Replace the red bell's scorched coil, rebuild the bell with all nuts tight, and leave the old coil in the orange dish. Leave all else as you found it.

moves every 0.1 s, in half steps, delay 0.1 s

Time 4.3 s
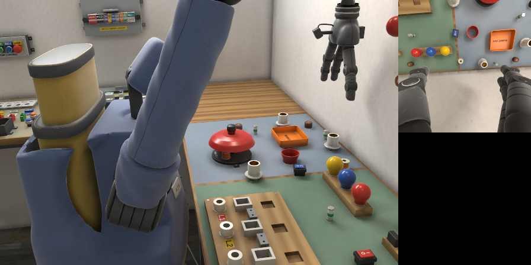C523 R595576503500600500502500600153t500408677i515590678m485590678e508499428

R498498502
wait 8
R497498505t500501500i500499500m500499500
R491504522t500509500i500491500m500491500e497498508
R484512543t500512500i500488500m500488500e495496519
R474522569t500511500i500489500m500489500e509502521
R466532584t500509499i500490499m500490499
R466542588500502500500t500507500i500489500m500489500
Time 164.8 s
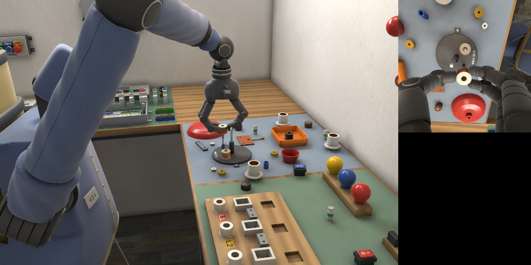C523 R514620531500600499401499489020t500475659i515516660m485517660e466509430

hold
hold
hold
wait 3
R498500502502500498500
hold
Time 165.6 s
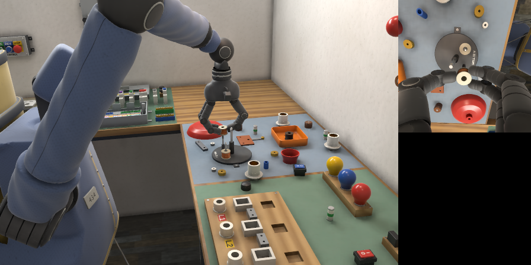C523 R514620531499600499401499489020t500475659i515516660m485517660e467509430

R498500500
R498502502
R498504502
hold
R498502502
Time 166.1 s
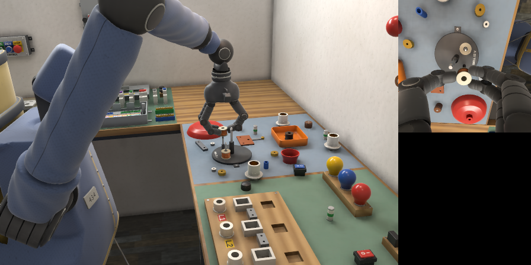C523 R514622531500600500401500489020t500475659i515516660m485517660e467510429

R496504503
R496506503
R498508500
R498508500
R498508502
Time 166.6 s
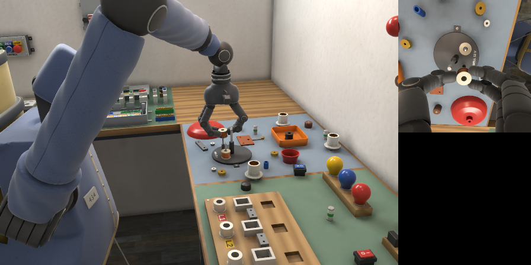C523 R514623531500600500401500489020t500475659i515516660m485517660e468511429

R498508502
R498510502
R498510502
R498508502
R498508502
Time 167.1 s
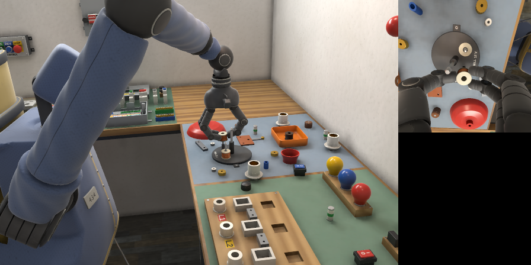C523 R514626531500600500401500489020t500475659i515516660m485517660e470512428

R498508500
R498510500
R498508502
R498504502
R498502502
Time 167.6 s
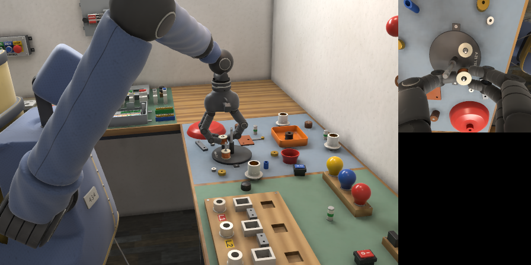C523 R514629531500600500401500489020t500475659i515516660m485517660e472513428

R498502500
R498504500
R498506502e502500502
R498508502
R498508502
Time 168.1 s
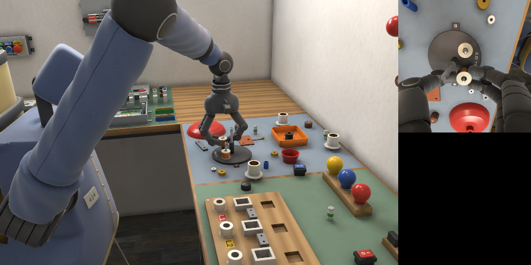C523 R514631531500600500401500489020t500475659i515516660m485517660e473513429

R500508502
R500506502
R498506500
R498508500t500504499m500495498
R498508502
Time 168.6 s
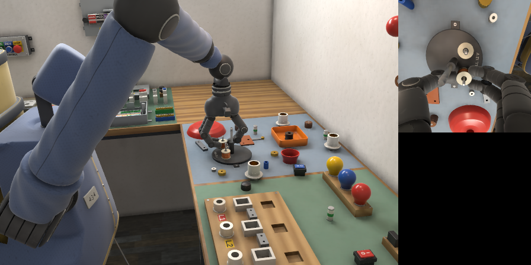C523 R514633531500600500401500489020t500475659i515516660m485518660e474514429

R498508502
R498506502
R498504502
R498502502
hold
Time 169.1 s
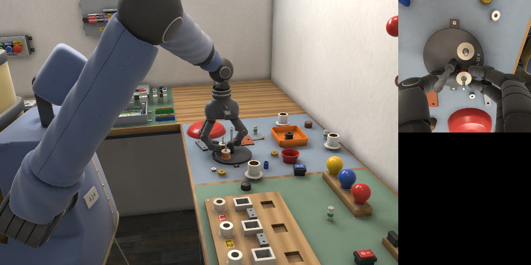C523 R514635531500600500401500489020t500474659i515516660m485517660e475515429

R498500500
hold
hold
Rt500503499i500497499m500496499
R500498502t500501500i500499500m500499500
Rt500499500i500501500m500501500
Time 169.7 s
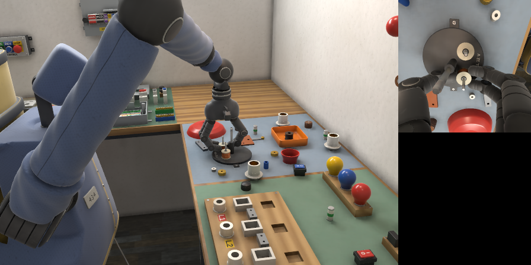C523 R514636531500600500401500489020t500474659i515516660m485517660e475515429

R498496502t500498500i500502500m500502500
R498490500t500496500i500504500m500504500
R498482500t500496500i500505500m500505500
R498466502t500492500i500512500m500511500
R498446502t500497500e472480500
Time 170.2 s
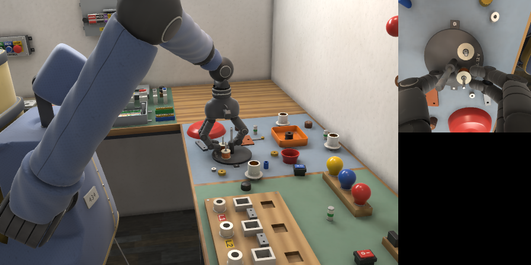C523 R514634531500600500401500489028t500471659i515520661m485521660e474514429

R496424503e460472500
R493412507500498500500t500500499i500496499m500495500e452470505
R479418521500492500500t500508499m500495500e456472515
R461436538498486502500m500495500e461476526
R445462554498480502500i500497500m500497500e473482536
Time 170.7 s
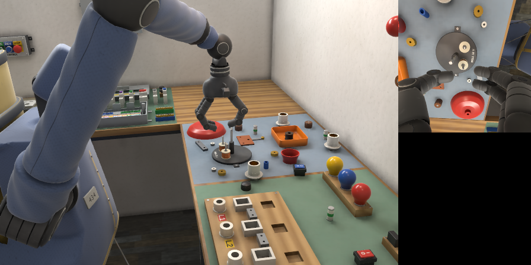C523 R512616532500600500401500486035t500468659i515526660m485526660e464507429

R436490562498476500500t500503500e484490541
R435510564500472500500t500502500e496498539
R440526557500474502500t500499499i500498499m500498499e507504535
R459552538500484502500t500501500i500499500m500499500
R479576521
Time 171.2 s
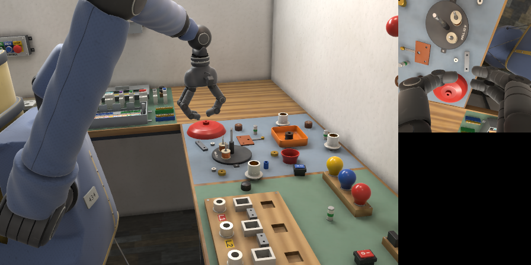C523 R496614547500600499406499465025t500475658i515523660m485523660e459505440

R491578509
R496566503m500501500
R498546500
R498530500
R498516502e508506503
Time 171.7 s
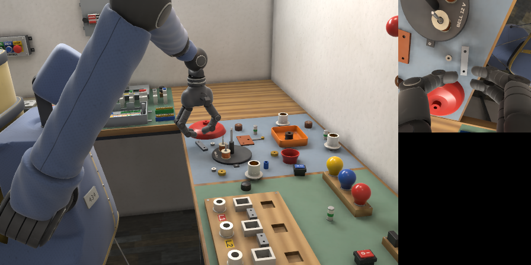C523 R494631550499600499407499463024t500476659i515522660m485523660e470511443

R498508502
hold
hold
hold
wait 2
R498506502
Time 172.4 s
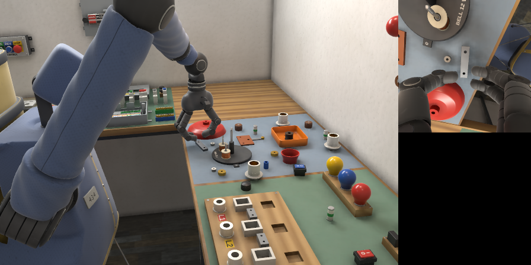C523 R494634550499600499407499463024t500476659i515522660m485523660e471512444

R498516502
R498526502
R498528502500500502500
R498522502
R498512502
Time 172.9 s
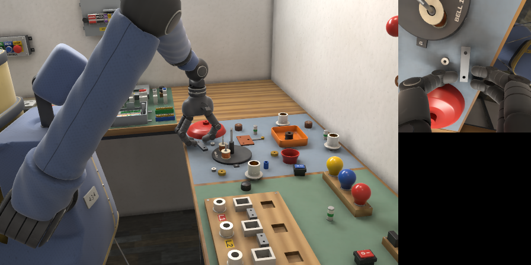C523 R494640550498600500407498463024t500476659i515522660m485523660e474514444

R498504500
hold
hold
R498502500498500500500t500504501i500496500m500496500
Ri500495500m500495500
hold
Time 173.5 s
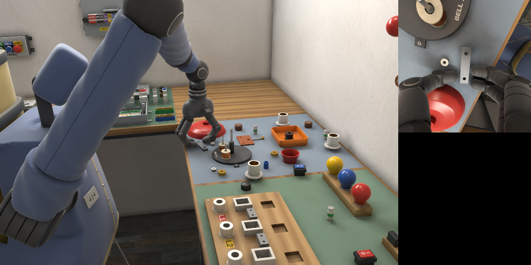C523 R494640550499600500407499463024t500476658i515522660m485522660e475515445

R496502501t500504500i500495500m500495500
Ri500501500m500495500
Rt500503500m500495500
Rt500499500i500499500m500500499
Rt500506497i500493497m500495497
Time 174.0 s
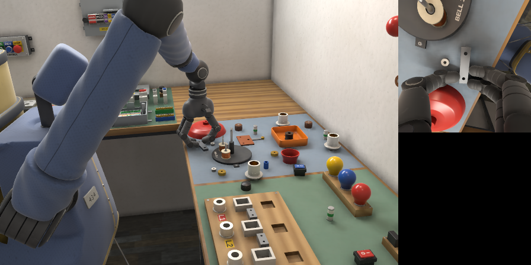C523 R494640550499600499407499463015t500479658i515518660m485516660e475515445

Rt500513493i500487494m500490494
Rt500518490i500485492m500486493
hold
Rt500517490i500485493m500486493
hold
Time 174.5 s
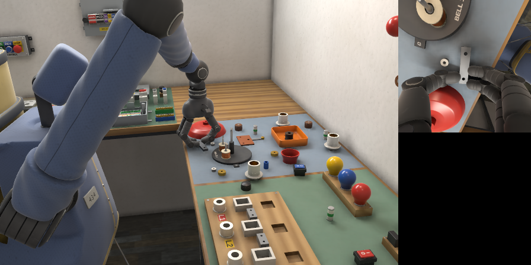C523 R494640550499600499407498463012t500481658i515515659m485515659e475515445

Rt500517490
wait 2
R498498502
R498494502
R496484503
R496472503
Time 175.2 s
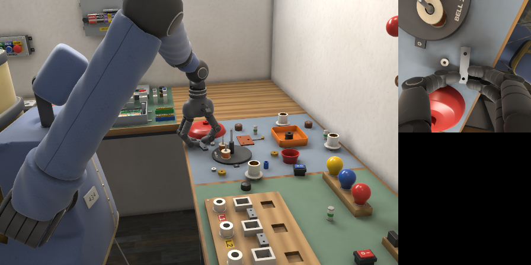C523 R494640550498600499407498463011t500481658i515514660m485514659e475515445

R498454500e475482492
R502440498e466476489
R511426490e461474481
R521420479500502500500e462474475
R537436462500512500500e475482465
